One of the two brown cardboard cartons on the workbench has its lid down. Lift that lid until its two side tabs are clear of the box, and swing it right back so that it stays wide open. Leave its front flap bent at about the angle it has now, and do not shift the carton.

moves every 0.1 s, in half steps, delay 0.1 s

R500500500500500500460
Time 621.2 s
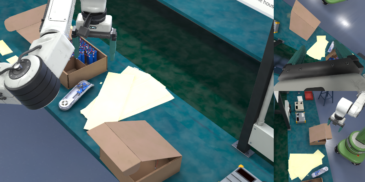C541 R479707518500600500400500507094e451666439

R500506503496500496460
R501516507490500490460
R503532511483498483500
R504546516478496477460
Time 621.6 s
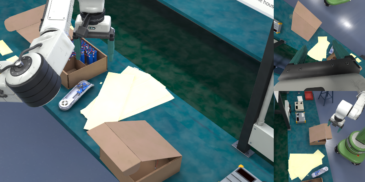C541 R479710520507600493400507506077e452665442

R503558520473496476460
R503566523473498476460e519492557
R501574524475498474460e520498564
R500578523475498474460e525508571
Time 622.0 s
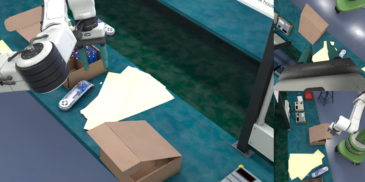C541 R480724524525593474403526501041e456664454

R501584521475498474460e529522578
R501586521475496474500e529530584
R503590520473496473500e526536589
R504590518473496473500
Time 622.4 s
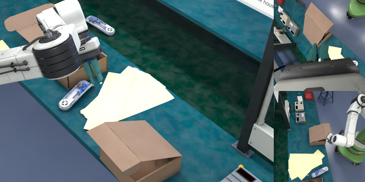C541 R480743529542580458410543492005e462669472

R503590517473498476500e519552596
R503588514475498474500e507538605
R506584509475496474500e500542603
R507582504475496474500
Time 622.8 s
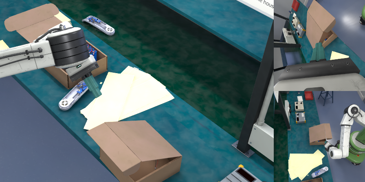C541 R481762532557561445420557480000e464679493

R508574500475498477500
R507562499478498480500
R509548497483498483500
R507536496487498487500
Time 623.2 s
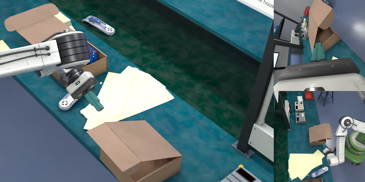C541 R483776531565542437430564470000e463694507

R504520496492498491500
hold
hold
hold
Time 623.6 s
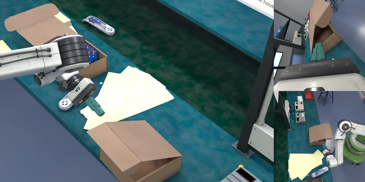C541 R484778531568537436432566467000e463697509

R500500500
R503502497
R513510487
R523518478
R531522469
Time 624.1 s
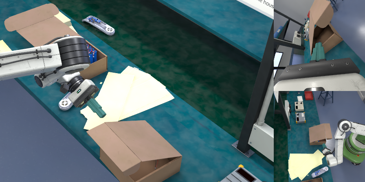C541 R486780529567537436432566467000e463698507

R537524464
R539524459e507506473
R539522462e507500476
R534520466
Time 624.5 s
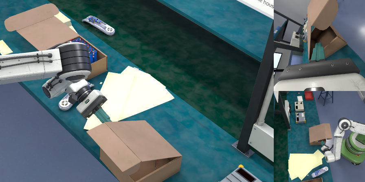C541 R495785521567537436432566467000e465700502

R529514472
R521500482
R517482492
R513468502
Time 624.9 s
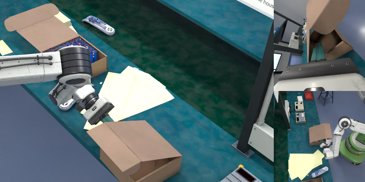C541 R500786517567537436432566467000e465699498

R513460507
R517450512
R522446517
R531442523500496500500e494454503
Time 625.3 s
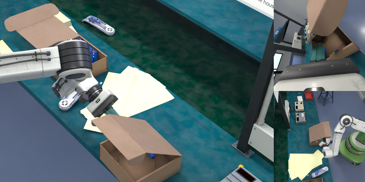C541 R503776519568537436432566467000e465692497

R538444527500490500500e493454504
R543448533500488500500
R548456537500488500500e499486493
R553468540501488501500e503504489
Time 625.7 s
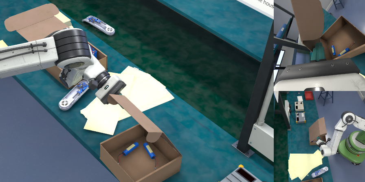C541 R512765526572537442435565462000e464685497

R556478540503488503500e503510492
R557490542506488506500e504518490
R556500543506486509500e506528489
R553510540507486510500e509546486
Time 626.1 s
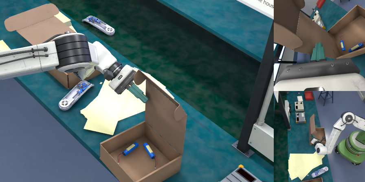C541 R524763535575542449435564458000e465689496

R550520537506488509500e507556487
R545528532506488509500e506554492
R538532530506488509500e503542500
R532536524507490507500
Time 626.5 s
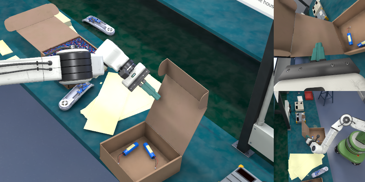C541 R534767542576549457435561455000e466699495

R527540522506490509500e500550497
R521536516504490507500
R517538512504490507500
R514534511504490507500
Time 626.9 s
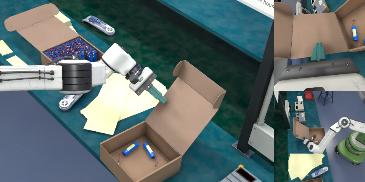C541 R539776546575555464434559453000e466707495

R511534509504490507500
R508532506503492506500
R504532504503494506500
R503528503503494506500
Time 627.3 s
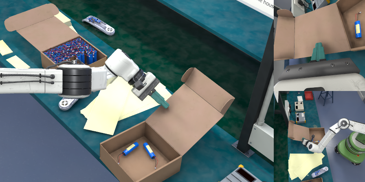C541 R541783547574559470434557450000e466711494

R500524500503494506500
R499520499501494504500
R499518499501496504500
R499514499501496504500
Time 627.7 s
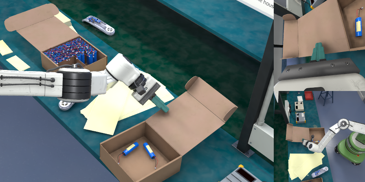C541 R541787547574562473434555448000e466713493

R499508499
hold
R500502500
hold
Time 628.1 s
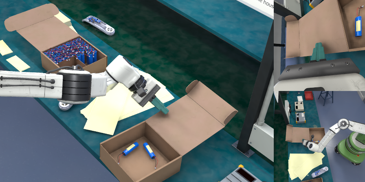C541 R541788547573563474435555448000e466714492

hold
hold
R496480501500500500540
R489456503500500500540
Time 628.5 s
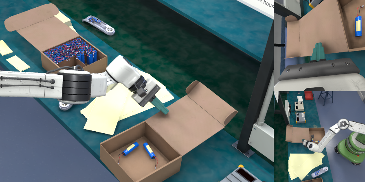C541 R541787547573563474434555448000e466713492

R482430507500500500540
R473418510500500500540
R463412511500500500540
R457416514500500500540
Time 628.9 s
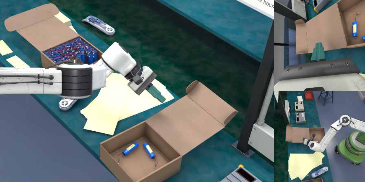C541 R535771549573563475435555448002e467703488

R460430514500502500540
R467448512500502500540
R480472508500500500540
R493490501499500501540
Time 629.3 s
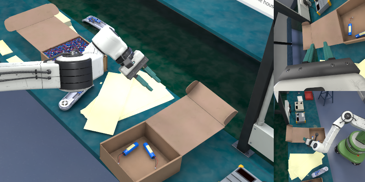C541 R528760552573563475435555448038e467696487

R499500499499500501540
R500500500500500500540
R500500500500500500538
hold
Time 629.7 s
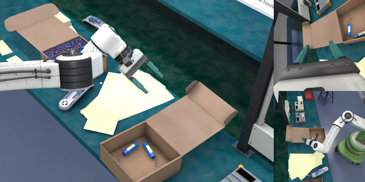C541 R528760552573563475434555448074e467696487

hold
hold
hold
hold
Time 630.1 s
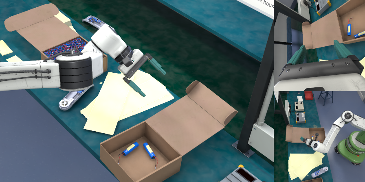C541 R528760552573563474434554448094e467696487

hold
hold
hold
hold
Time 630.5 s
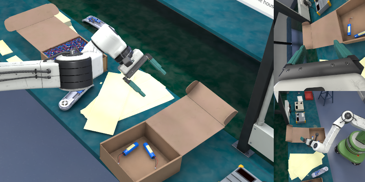C541 R528760552573563474434554448094e467696487

hold
hold
hold
hold
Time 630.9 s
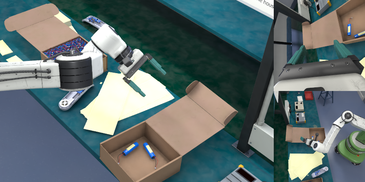C541 R528760552573563474434554448094e467696487

done
